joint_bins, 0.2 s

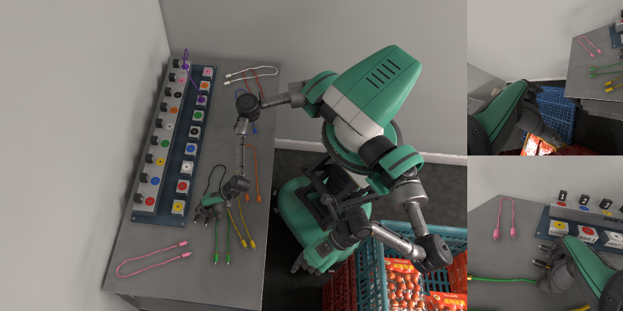R joints 91 28 -91 85 37 -74 123, 677 -75 12, 34 32 -89, 69 -73 0, 11, tips 17 28 107, 17 66 108, 6 43 74, -10 40 66, -21 39 60. L joints 113 65 -61 101 81 -97 33, 519 310 316, 0 0 -100, -100 0 0, 72, tips 15 12 123, 16 -105 124, 6 -43 74, -10 -40 66, -22 -39 60. Torso joints 191. Base. Camera 846 467 1412, -25 -45 -86, -86 51 -2

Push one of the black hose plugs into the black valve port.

129 127 123 126 128 131 131 31 128 128 128 128 128 128 128 128 128 128 128 128 128 128 128 128 128 128 128 128 128 128 190 128 128 128 128 128 128 128 128 128 128 128 128 128 128 128 128 128 128 128
